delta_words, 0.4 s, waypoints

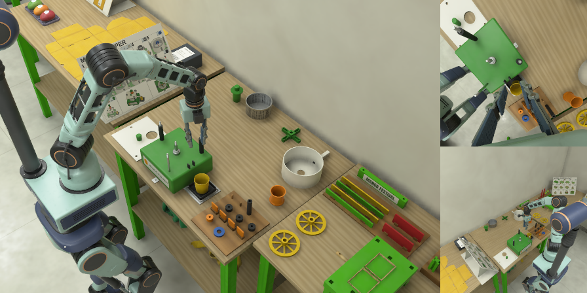R -89 1266 1242, 0 100 0, 95 0 31, 36. Base. Camera 2264, 0 72 69, 100 0 0

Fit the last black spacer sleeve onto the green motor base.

R right 110 down 31 near 101 cw 1 B500500500
